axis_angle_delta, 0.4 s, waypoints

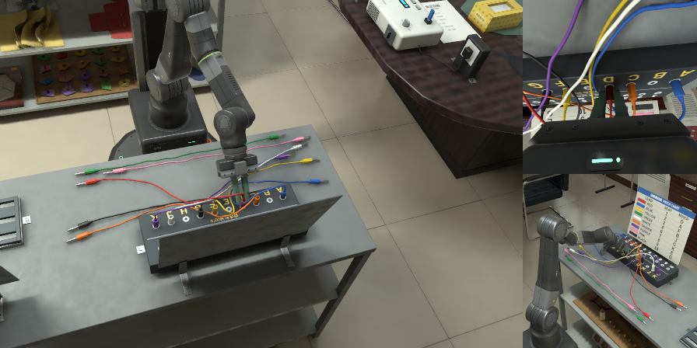R 656 87 75, 69 0 -72, 0 100 0, 14. Base. Camera 1375 -250 1232, -54 29 -79, 33 94 12

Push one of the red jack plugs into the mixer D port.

position: -0.1 0.0 0.2; rotation: -0.68 -0.74 0.03 0.4; gripper: 2.9
base: 0.0 0.0 0.0
